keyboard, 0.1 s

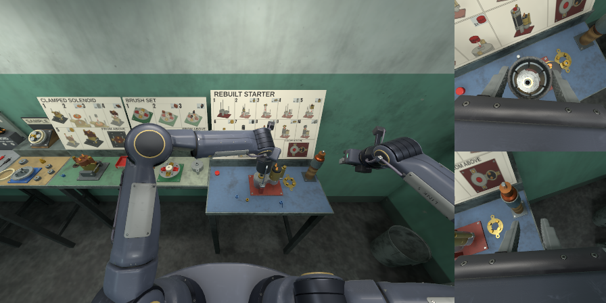R 473 492 428, 15 82 56, 97 0 -26, 33. L 170 524 495, 29 82 50, 87 0 -50, 68. Base. Head 0 45. Camera 749, 0 71 71, 100 0 0

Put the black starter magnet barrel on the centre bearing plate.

L> f12 x10
